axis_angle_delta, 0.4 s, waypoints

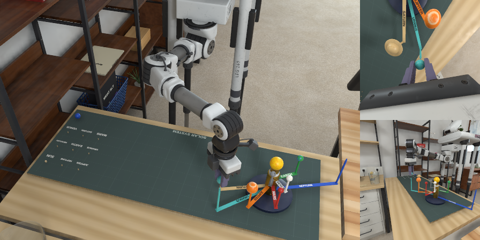R 814 219 204, -1 0 -100, 73 68 -1, 23. Base. Camera 1542 305 1086, -72 -21 -66, -29 96 0

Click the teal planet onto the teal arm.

position: 0.1 0.0 -0.7; rotation: 0.27 -0.95 -0.14 0.5; gripper: 0.0
base: 0.0 0.0 0.0
